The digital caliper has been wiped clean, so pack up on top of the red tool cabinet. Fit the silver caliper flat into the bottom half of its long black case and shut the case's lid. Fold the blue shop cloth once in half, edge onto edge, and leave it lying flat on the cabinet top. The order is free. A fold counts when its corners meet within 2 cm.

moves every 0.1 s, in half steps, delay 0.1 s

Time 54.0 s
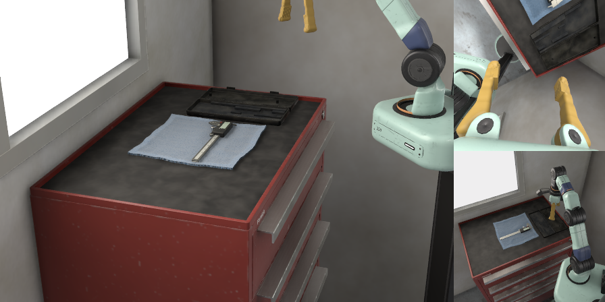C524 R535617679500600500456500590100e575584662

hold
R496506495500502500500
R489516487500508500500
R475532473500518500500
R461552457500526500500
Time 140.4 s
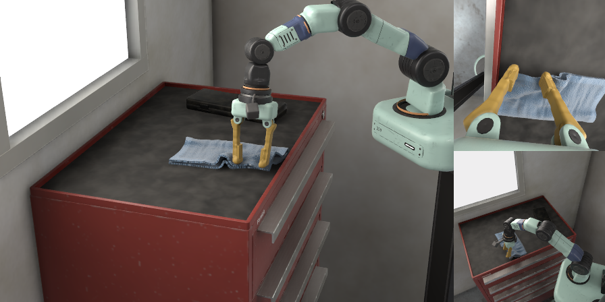C524 R507670611492598481407500536040e558600636

R504460499499506498540
R515470494502522495500
R528482490504538494500
R535492485504548494500
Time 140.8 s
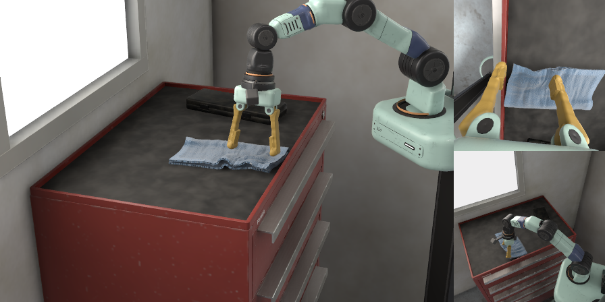C524 R510663609492598483413501550080e562596636

R539496484504552492500
R539500484505554490500
R538500486505554490500
R538500486505554492500
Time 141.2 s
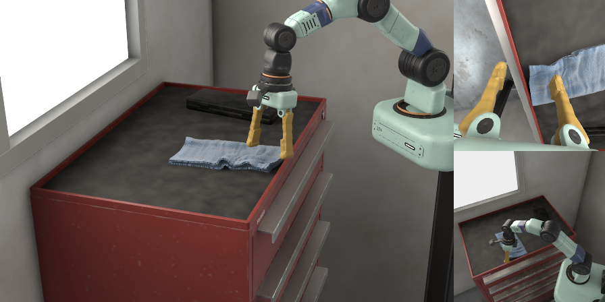C524 R518663606492599490440503580080e567592633

R539500484505554492500
R539500484504552492500
R539500484503552490500
R539500486505554490500
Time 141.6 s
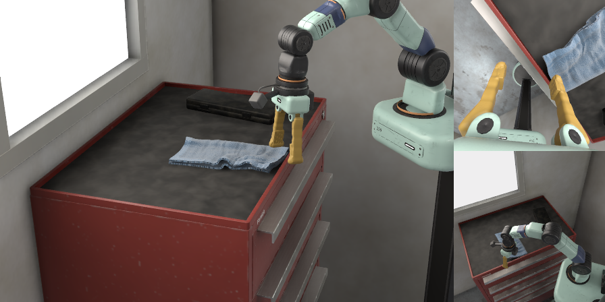C524 R525663603494600495470503595080e570590631

R537500484505552492500
R531500486504544492500
R524500491502532495500
R513500495500518496500
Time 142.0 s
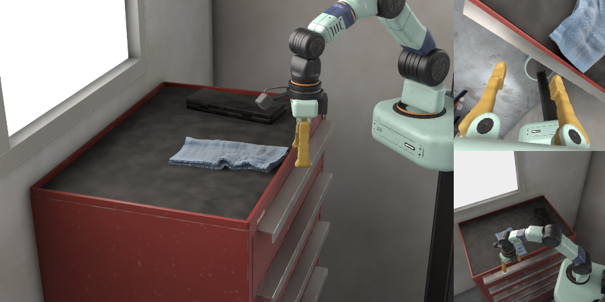C524 R533663599499600500508500600080e573589628

R504500499499506498500
hold
hold
R484500508499496503460
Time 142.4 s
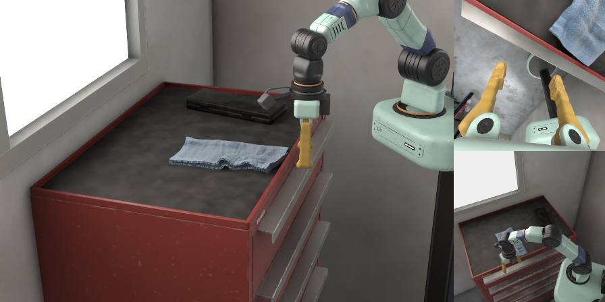C524 R534663599500600500510500599080e573589628

R466500517500490506460
R444500527500482511460
R427498533501476515460
R420498538502476518460
